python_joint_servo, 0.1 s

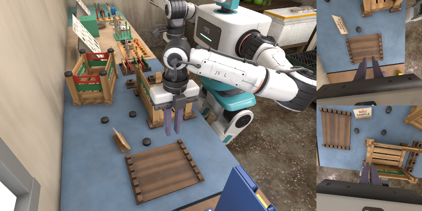R joints 117 -8 -92 80 -62 90 -93, 353 118 250, -1 -1 -100, 1 -100 1, 6. L joints 103 64 -88 94 96 -104 -58, 459 382 215, 0 1 -100, -100 -2 0, 20. Torso joints 341. Base. Camera 632 771 667, -24 -73 -64, -95 31 -1
right.servo_j([2.042, -0.137, -1.607, 1.393, -1.088, 1.568, -1.631])
right.gripper.move(0.006)
left.servo_j([1.797, 1.122, -1.528, 1.643, 1.681, -1.811, -1.018])
left.gripper.move(0.020)
torso.move(0.341)
base.move(0.000, 0.000, 0.000)

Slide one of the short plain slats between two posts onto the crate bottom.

right.servo_j([1.993, -0.146, -1.640, 1.425, -1.135, 1.510, -1.625])
right.gripper.move(0.000)
left.servo_j([1.797, 1.123, -1.527, 1.644, 1.682, -1.810, -1.018])
